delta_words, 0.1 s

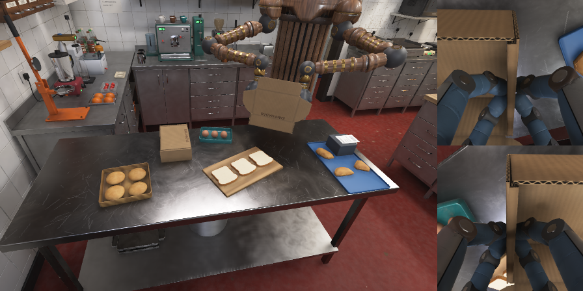R 238 674 1293, -7 98 -20, 46 -15 -88, 9, tips 0 -16 177, 14 2 177, 3 13 178, -13 -3 177. L 476 675 1215, -7 98 -21, 89 16 44, 13, tips 0 18 174, 15 -1 173, 1 -15 174, -15 1 174. Base. Camera 1723, 2 59 81, 100 -4 0

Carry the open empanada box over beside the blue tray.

R right 36 down 21 near 5 tipaway 0 close 9t504517490i476485483m484474481r520517486 L right 36 down 21 near 4 tipaway 0 close 13t501490494i488514492m486512492r518486487 B500500500
